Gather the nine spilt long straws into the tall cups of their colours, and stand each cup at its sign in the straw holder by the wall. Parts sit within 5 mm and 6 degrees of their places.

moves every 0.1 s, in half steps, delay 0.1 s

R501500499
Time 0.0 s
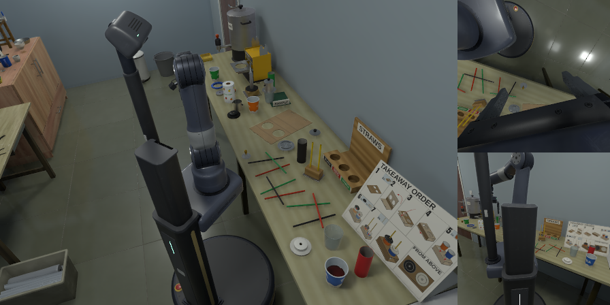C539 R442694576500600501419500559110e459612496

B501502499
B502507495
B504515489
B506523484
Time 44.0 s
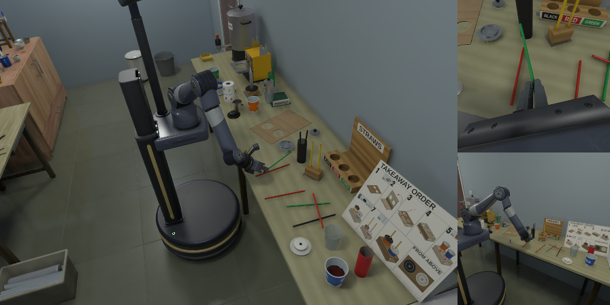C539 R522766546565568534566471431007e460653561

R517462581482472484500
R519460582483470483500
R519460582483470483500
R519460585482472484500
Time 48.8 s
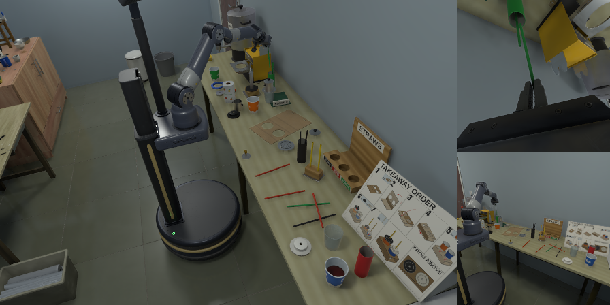C539 R542706772537566566410506544007e465645675

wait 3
R497498494
R497498491
hold
hold
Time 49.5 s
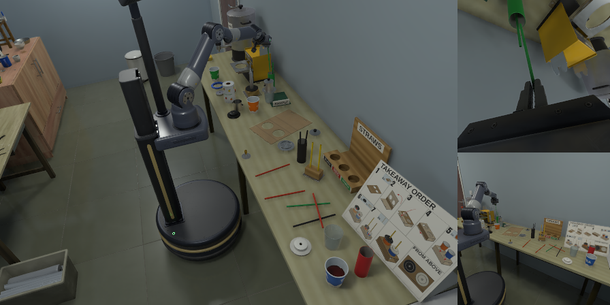C539 R542706772537566566410506544007e465644674

R499496499
hold
R497514497
R497538497
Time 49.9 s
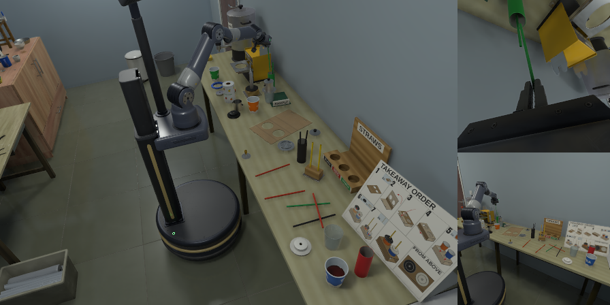C539 R542707772537566566410506544007e465644675

R499564499
R499580499
R499590499
R499588496
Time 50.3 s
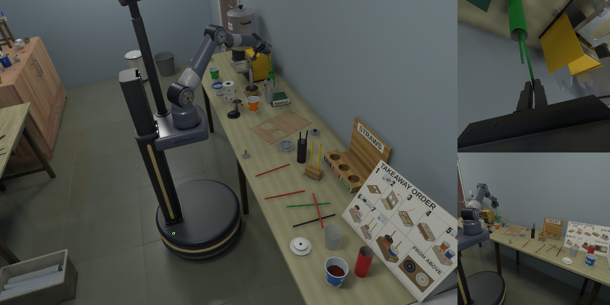C539 R542724772537566566410506544007e468651678

R499580496
R500564497
R497546497
R497528497
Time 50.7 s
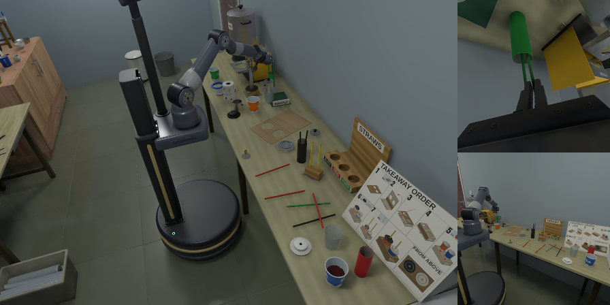C539 R543740772537566566410506544007e471657681

R497514497
hold
hold
R500498497500500500510
hold
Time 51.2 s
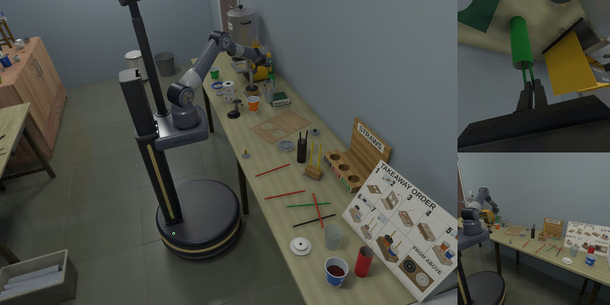C539 R542742772537566566410506544007e472659682

hold
hold
hold
hold
hold
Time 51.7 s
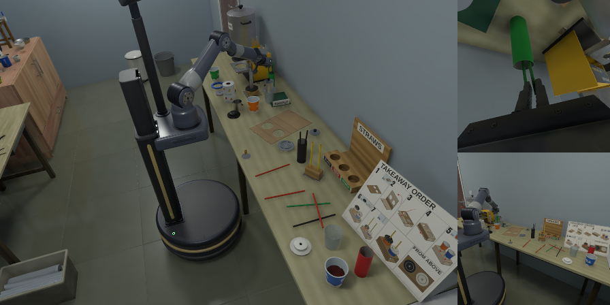C539 R543742772537566566410506544017e472659682

hold
R497496497
R494484491
R490466484
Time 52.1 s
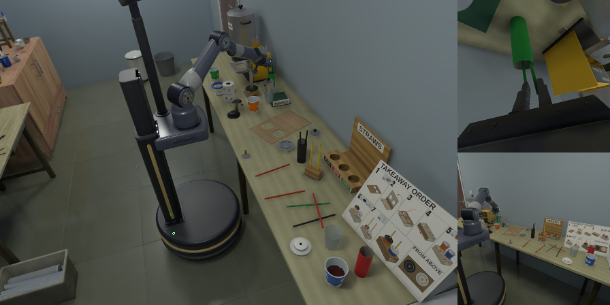C539 R542741772537566566410506544017e471658681

R488456464499500501500
R485456442499502504500
R487468421496506507500
R487490404493506510500
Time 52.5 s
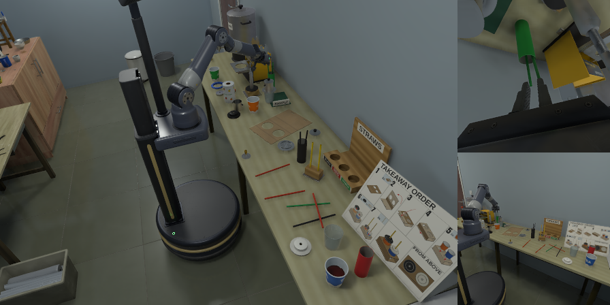C539 R540733760536568564411504546017e468646674

R489504391491508511500
R489510391493508510507
R487512392493508510500
R487514392493510510500
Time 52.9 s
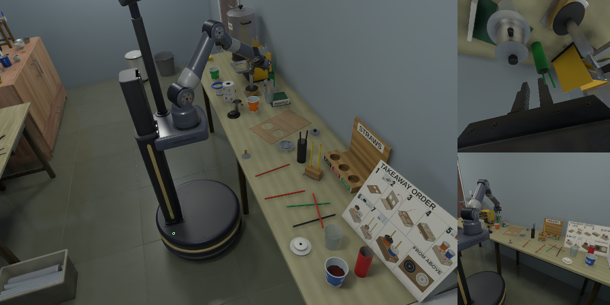C539 R537735737534574558414500551024e467637663

R489516394491510508500
R487516392491510508500
R487516390491510508500
R489518394494508508500
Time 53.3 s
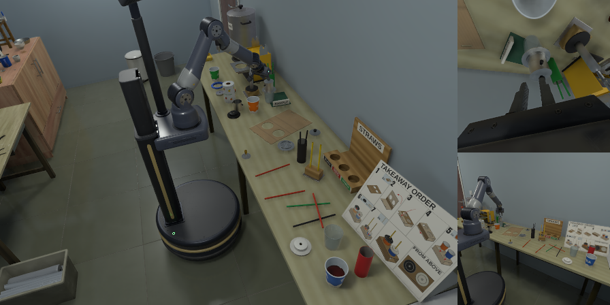C539 R535738713534579551418498557024e465631653

R487520395494510508500
R486520394493510507500
R486518394493510507500
R486520394493510507500
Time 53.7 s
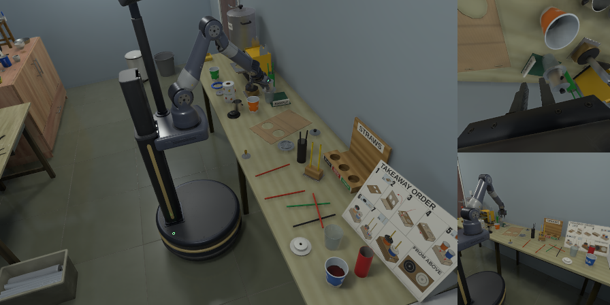C539 R533743690532583545423496563024e465628644

R486520397494510506500
R486520397496510507500
R486522397496510507500
R484522398494510506500
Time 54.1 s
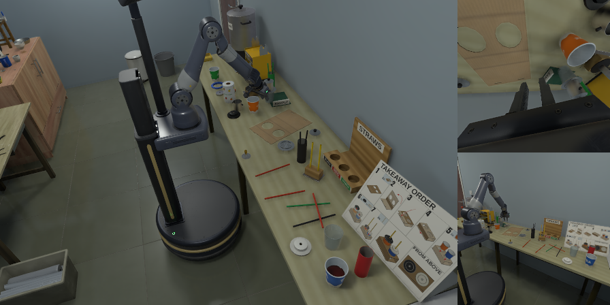C539 R530748667532586540428494569024e466627634

R483522397494510506500
R483522397494512506500
R484522398494512506500
R483524397494510506500
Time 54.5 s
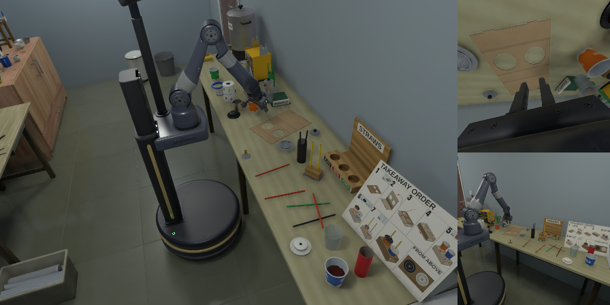C539 R527753644531589534434494575024e468627624

R483524397496510504500
R483522397494510503500
R484522398494510503500
R483524397496512504500
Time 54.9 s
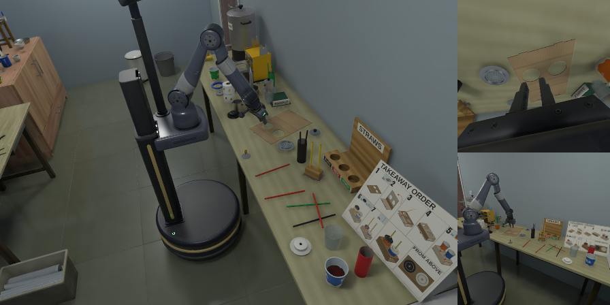C539 R523758621531591528440495580024e470629612

R481524398496512504500
R481524398494512503500
R481524401496510501500
R483524399496510501500
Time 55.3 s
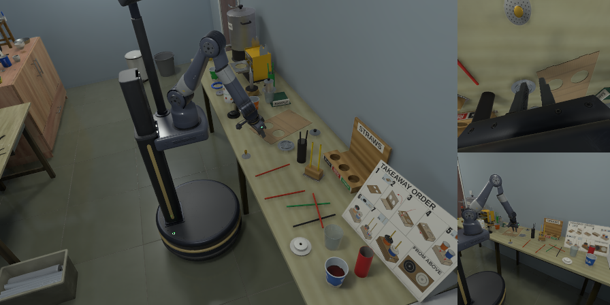C539 R520764598531592523447496585024e470633599

R481524401496510501500
R480524399496512501500
R481524401496510501500
R481526398496512501500
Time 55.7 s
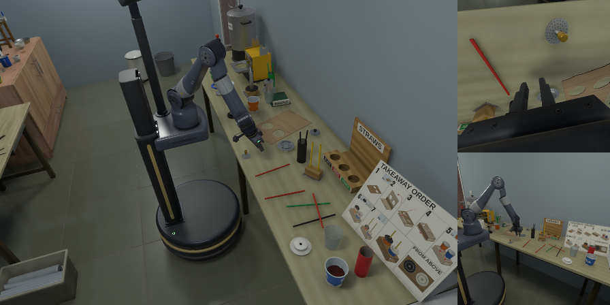C539 R516769575532593518454498589024e469638586

R481524404496512501500
R481522412496510501500
R485518428496508501500
R488514445496506501500
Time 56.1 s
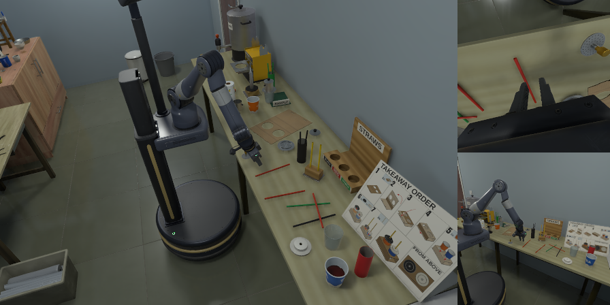C539 R512774556532594514461500592024e466644575

R493506467
R497502489
hold
hold
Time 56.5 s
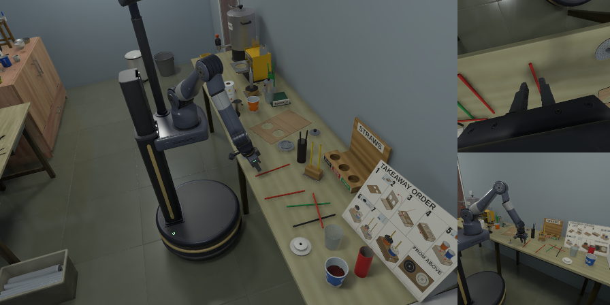C539 R511775551532594512462501593024e466646572

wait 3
R500500506
hold
hold
R500498500
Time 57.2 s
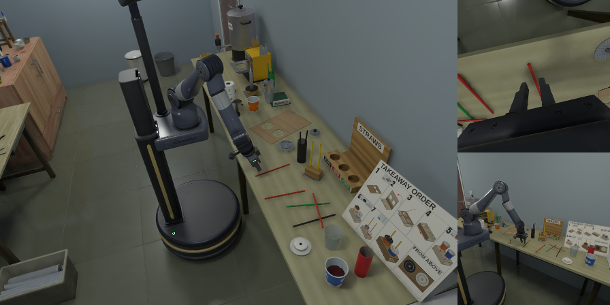C539 R511775552532594512462501593024e466646573

hold
R500502500
R501520501
R503540503
R504544501
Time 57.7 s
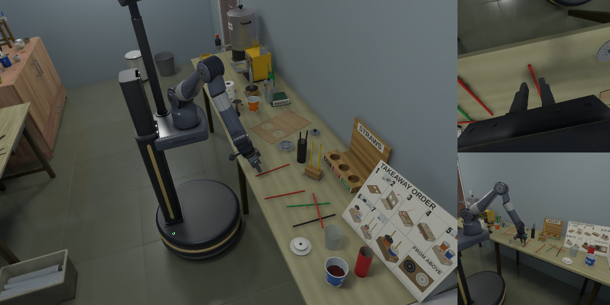C539 R512780552532594512462501593024e468649571

R504538501501500499487
R501526501
R499514501
R499506501
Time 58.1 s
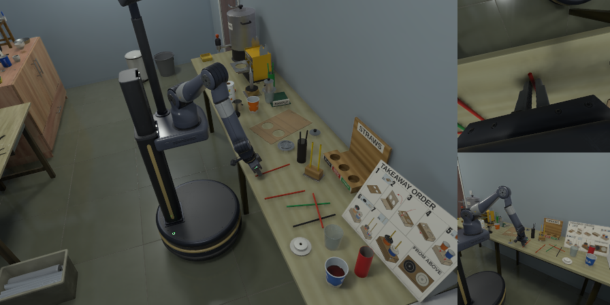C539 R512786552532594513462500593011e471654568

hold
hold
R501500501500502500497
hold
R499498501
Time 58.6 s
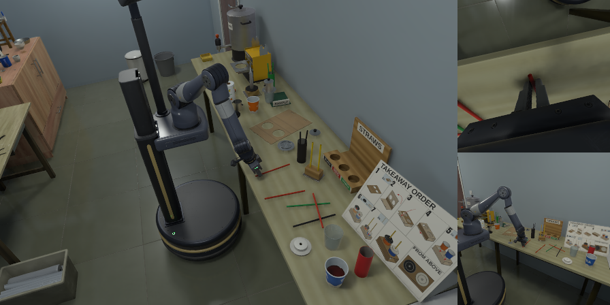C539 R513787552533594513463500593007e471655568

hold
R499496501
R500478500
R501456496497498500500
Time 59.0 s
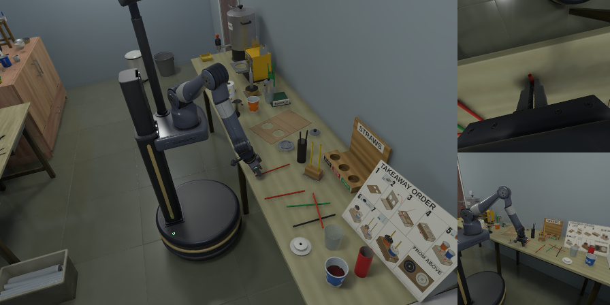C539 R513785552533594513463500593006e470653569

R509440480490492504500
R517432463483486508500
R522432451476482512500
R525436442473480515500
